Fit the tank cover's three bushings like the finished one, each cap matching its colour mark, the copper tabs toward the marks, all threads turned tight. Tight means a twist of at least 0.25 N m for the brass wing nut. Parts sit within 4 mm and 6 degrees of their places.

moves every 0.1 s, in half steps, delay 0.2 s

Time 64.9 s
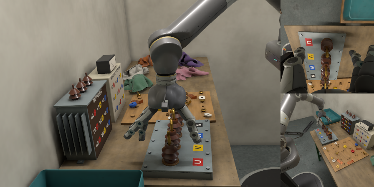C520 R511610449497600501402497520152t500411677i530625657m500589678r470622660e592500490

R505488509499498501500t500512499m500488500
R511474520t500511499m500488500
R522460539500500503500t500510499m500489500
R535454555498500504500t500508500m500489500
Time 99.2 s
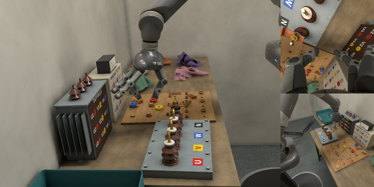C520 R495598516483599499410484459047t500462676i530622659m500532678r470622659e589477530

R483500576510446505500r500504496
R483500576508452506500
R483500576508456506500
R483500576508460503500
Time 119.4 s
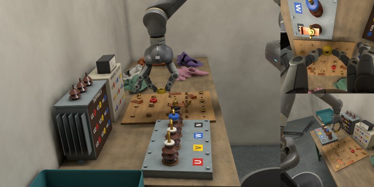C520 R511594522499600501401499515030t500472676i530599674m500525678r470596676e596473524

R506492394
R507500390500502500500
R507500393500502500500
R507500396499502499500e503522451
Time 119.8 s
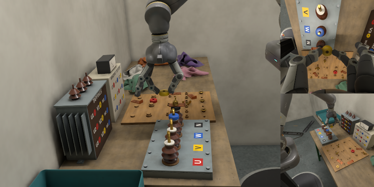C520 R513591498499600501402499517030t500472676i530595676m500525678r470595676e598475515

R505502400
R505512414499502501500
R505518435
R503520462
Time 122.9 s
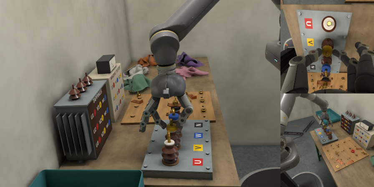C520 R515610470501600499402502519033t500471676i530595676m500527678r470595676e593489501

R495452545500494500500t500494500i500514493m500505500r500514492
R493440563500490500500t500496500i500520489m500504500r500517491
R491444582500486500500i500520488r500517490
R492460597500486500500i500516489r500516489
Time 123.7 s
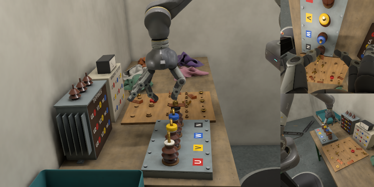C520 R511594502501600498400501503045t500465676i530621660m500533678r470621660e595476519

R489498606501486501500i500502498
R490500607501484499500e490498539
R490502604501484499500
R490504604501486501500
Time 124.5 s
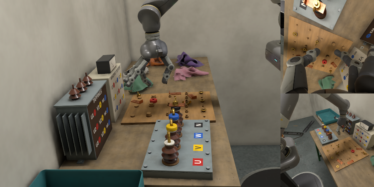C520 R507596549501600499402500479045t500465676i530624657m500533678r470625657e589475539

R490542596501488501500
R492548595501488501500
R492552592501486501500
R492554586501488501500
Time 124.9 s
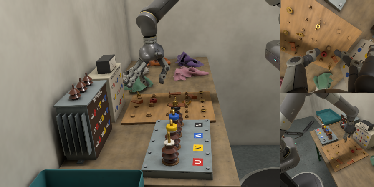C520 R504606571500600500405500469045t500465676i530624657m500533678r470625657e583481550

R493550569501490501500
R494544552500492500500
R497536530
R500528511501498501500
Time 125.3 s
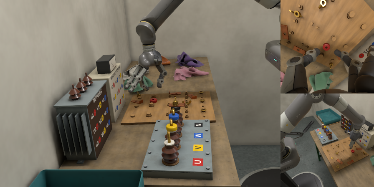C520 R503617587501600500408500461045t500465676i530624657m500533678r470625657e577489560

R500514503
R500506500
hold
R500500500
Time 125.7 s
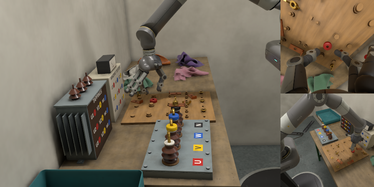C520 R502621588500600500408500460045t500465676i530624657m500533678r470625657e576491561

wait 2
R500510500
R500520500
R500530500
R500536500
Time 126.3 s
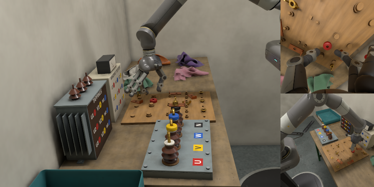C520 R502623588500600500408500460045t500465676i530624657m500533678r470625657e575493562

R500534500
R500526500
R500518500
R500512500t500504500m500496500
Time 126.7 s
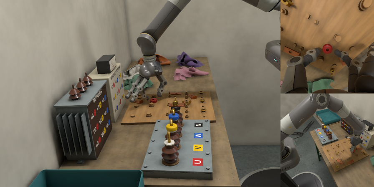C520 R502630588500600500408500460045t500465676i530624657m500533678r470625657e572497562

R500506500t500505500
R500504500m500496500e497504494
Rt500505500m500496500e497502494
Rt500505500m500496500
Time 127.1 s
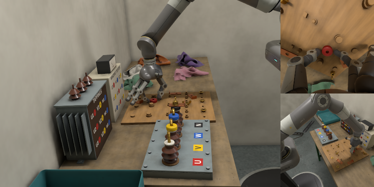C520 R502632588500600500408500460039t500468676i530624657m500530678r470625657e572498562

Rt500505500m500496500
Rt500501499m500497499
Rt500504498i500496504m500491497r500498502
Rt500508497i500493506m500486495r500493506
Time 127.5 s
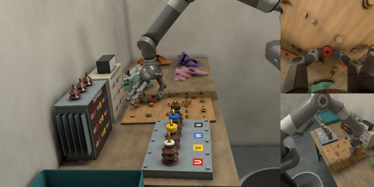C520 R502633588500600500408500460034t500471676i530624657m500529678r470625657e572498562

Ri500493506m500486496r500492507
Rt500509497i500492506r500492507
R500498497t500509498i500492506r500492506
R500488489500502500500i500492506r500492506
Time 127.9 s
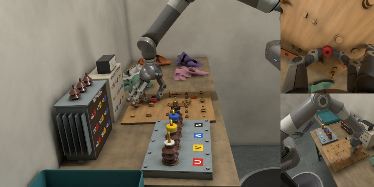C520 R502633588500600500408500460031t500471675i530618663m500526677r470618663e571498562

R501472477500504500500i500492505r500493505
R503450459500506500500i500492505r500494504
R504432439500506500500i500493504r500497502
R504424428500508500500i500492504r500498501
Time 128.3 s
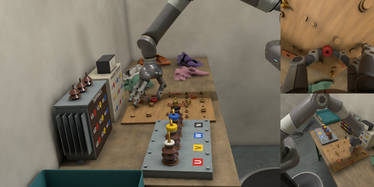C520 R502628585500600500408500462031t500472675i530608670m500527677r470610669e574493558

R505424422499510499500r500498501
R503428421499510499500i500494503
R505430420500510497500i500494503r500497502
R503428418501510499500
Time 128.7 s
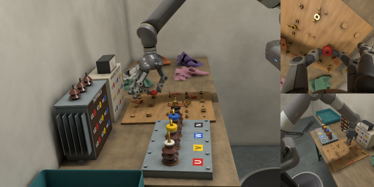C520 R504612568500600500405499468031t500472676i530600674m500527677r470606671e582482548

R503430418500510500500
R505442414499512499500
R505454405499512499500
R504472398499512499500r500501499
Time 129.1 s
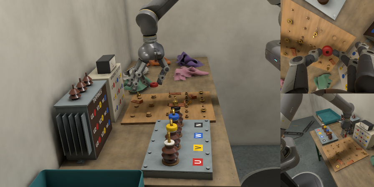C520 R505596550499600500403499476031t500472676i530595676m500527677r470604673e589475539

R506488394499512499500e511502447
R504498395501512499500e508508447
R504500393500514500500r500498501e506508451
R506500394500514500500
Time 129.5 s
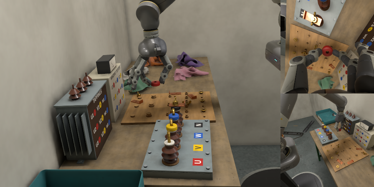C520 R506591527500600500401500486031t500472676i530595676m500527677r470604672e592475528

R507498396499512499500r500496502
R506500394497512500500
R506500394499512501500
R506500394500514500500r500497501
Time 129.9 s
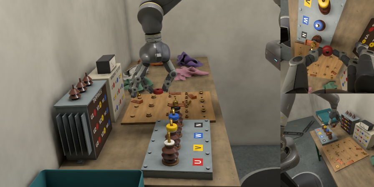C520 R507591503501600500400501496031t500472676i530595676m500527677r470601674e594477517

R506500394500514500500
R506500394500512500500
R506500394499512501500r500497501
R506500397497512500500
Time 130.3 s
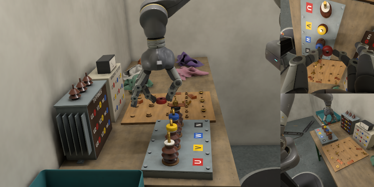C520 R509591479501600500400501507031t500472676i530595676m500527677r470598675e594483506

R505502403499512499500
R503510418500510500500
R504518436499508501500
R503522462
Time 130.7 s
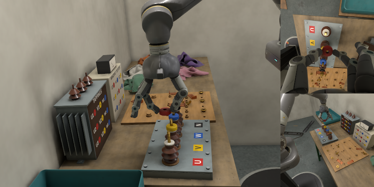C520 R510592457501600500401501516031t500472676i530595676m500527677r470595676e593492497

R501522483499502501500
R500518494
R499510499
R500504500
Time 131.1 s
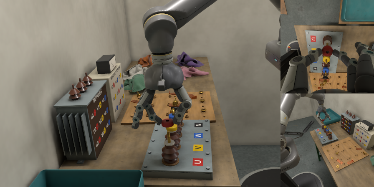C520 R510597449501600500402501519031t500472676i530595676m500527677r470595676e593496493

hold
hold
hold
R500502503499500499500
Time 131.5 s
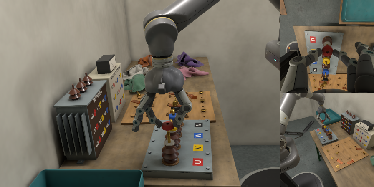C520 R510598449500600499402500519031t500472676i530595676m500527677r470595676e593496493

R501504504497502500500
R500508503497502500500
R500512500
R500518500
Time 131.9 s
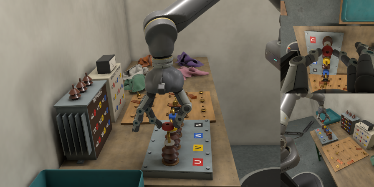C520 R511599449501600498402501520031t500472676i530595676m500527677r470595676e592495494

R500524500
R501530501
R500536503
R500534500
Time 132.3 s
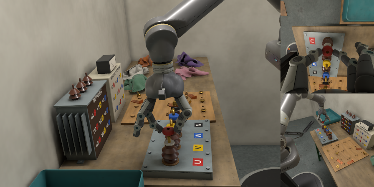C520 R511604449501600498402501520031t500472676i530595676m500527677r470595676e591498493

R500524500
R500514500
R501508501
hold
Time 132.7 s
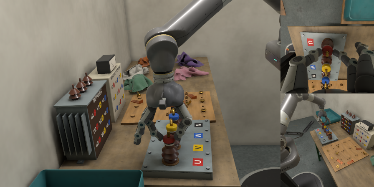C520 R511610449501600498402501520031t500472676i530595676m500527677r470595676e590500493

hold
Rt500507498m500490497
R500498500t500502499m500497499
Rt500499500m500501500
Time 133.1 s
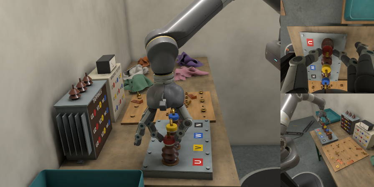C520 R511610450501600498402501520031t500472676i530595676m500527677r470595676e590500493

R501494501t500498500m500502500
R502486509500502500500t500497500m500503500
R506474521500504500500t500499500m500500499e514478503
R513454540500510500500t500493500i500511494m500506500r500511494e524456514
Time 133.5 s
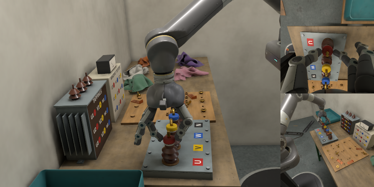C520 R511609450501600498402501521036t500470676i530595676m500529678r470595676e590499493

R517440557501514499500t500488500i500517491m500510500r500519489
R521442576501518499500i500523486m500510501r500520488
R525458589501522499500r500518488
R529478593501524499500i500511491r500511492
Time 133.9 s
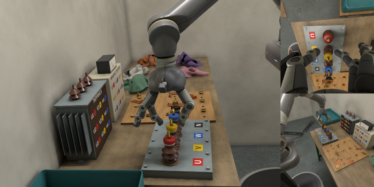C520 R514598462500600498405501531053t500461676i530611668m500537678r470611667e597487498

R530492597501524499500i500508493r500508494
R531498599501524499500m500501500r500504496
R529500599501524499500
R530500597501524499500
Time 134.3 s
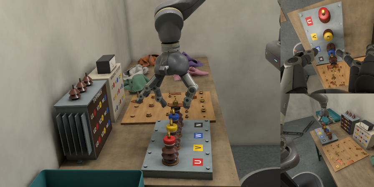C520 R521595484500600498412501548058t500458676i530623658m500540678r470624658e603475507

R530500597501524499500r500505496
R529500599501522499500r500505496
R529500599501524499500
R530498597501524499500r500503497e516478526
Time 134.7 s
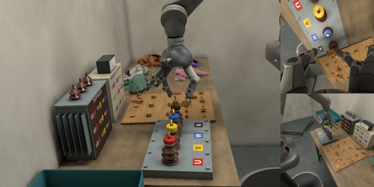C520 R527595506500600498422501563059t500458676i530624657m500540678r470622659e607468516

R530498597501524499500r500501499
R530500597501524499500
R529500599503524500500
R530502597503524500500
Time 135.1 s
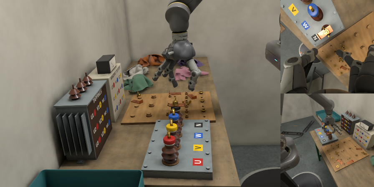C520 R534595528500600498436501577059t500458676i530624657m500540678r470625657e610463523

R530504597501524499500
R530510597501524499500
R529518599501524499500
R529530593501522499500
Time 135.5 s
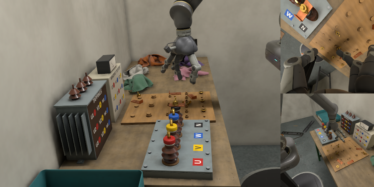C520 R540596550500600499452501587059t500458676i530624657m500540678r470625657e611461530

R527538592501522501500
R526542590501522501500
R528546589501522499500
R525550583503520500500
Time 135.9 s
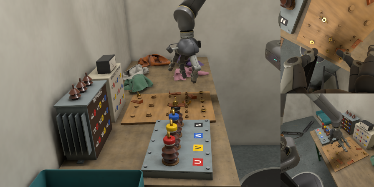C520 R547604571500600499468501595059t500458676i530624657m500540678r470625657e605463537

R524552576501520501500
R522548562501516501500e461528528
R515542546501510501500
R506532524500506500500
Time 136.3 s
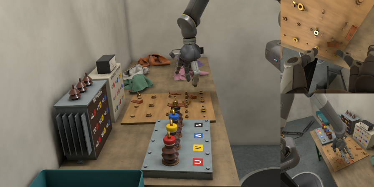C520 R552615588500600500482500598059t500458676i530624657m500540678r470625657e596469544

R502524511
R501514504
R499506499501500501500
hold
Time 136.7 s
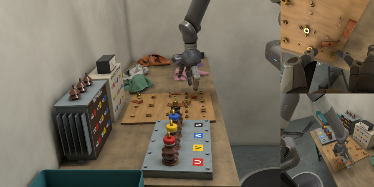C520 R553621592500600499484501599059t500458676i530624657m500540678r470625657e591472547

hold
hold
R501510501
R501520501
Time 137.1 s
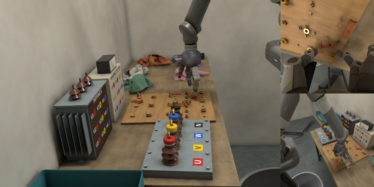C520 R552621591500600500485500599059t500458676i530624657m500540678r470625657e591472547

R499530501
R499538501
R500534500
R500526500
